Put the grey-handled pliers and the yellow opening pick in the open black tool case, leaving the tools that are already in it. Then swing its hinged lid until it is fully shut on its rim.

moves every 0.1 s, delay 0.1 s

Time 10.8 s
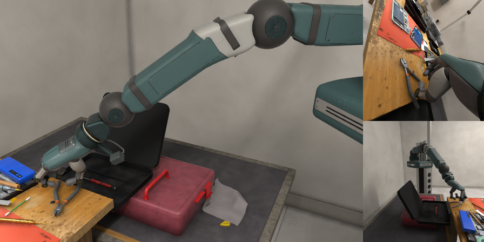C524 R428614413480596518407487467010t518529606i518565607m506543574e541522423

R504500500487513498500
R505501500488513498500
R504500500488512499500
R504500500488512499500
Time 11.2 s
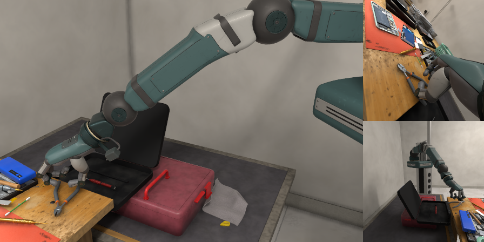C524 R430614412484599503402485488010t518529606i518565607m506543574e541520423

R504500500488512499500
R504501500488513498500
R504500500488513498500
R504500500488512499500
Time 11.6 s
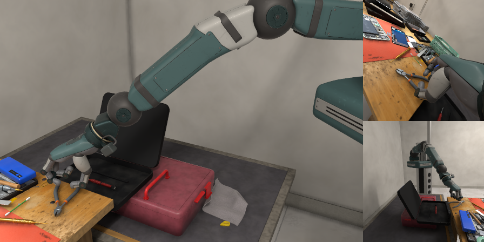C524 R432614412485598488401486509010t518529606i518565607m506543574e542518424

R504500500489511499500
R504501500490510499500
R504501500491509499500
R503500500492508499500
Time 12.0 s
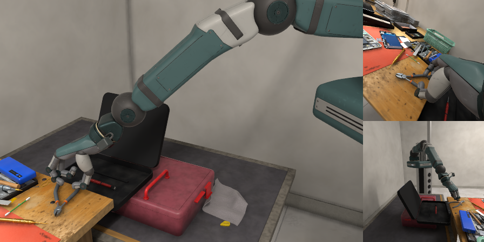C524 R434614411483595473405492530010t518529606i518565607m506543574e542516424

R502500500494506499500
R502500500496505500500
R501500500497503500500
hold
